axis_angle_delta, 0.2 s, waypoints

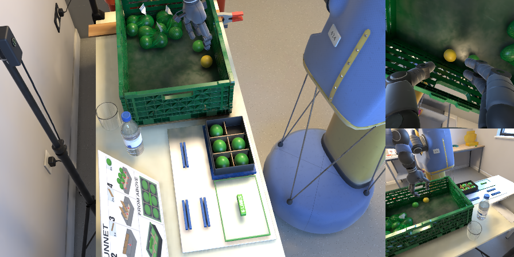R 492 -380 168, -14 9 -99, 15 -98 -11, 68, tips 0 -46 177, 15 44 178, -15 45 178. Camera 881 712 1250, -17 -54 -83, -94 34 -3

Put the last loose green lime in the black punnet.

position: -0.8 -8.2 -4.5; rotation: -0.08 0.76 -0.64 8.5; gripper: 6.8; thumb: 0.0 0.0 0.0; index: 0.0 0.0 0.0; middle: 0.0 0.0 0.0
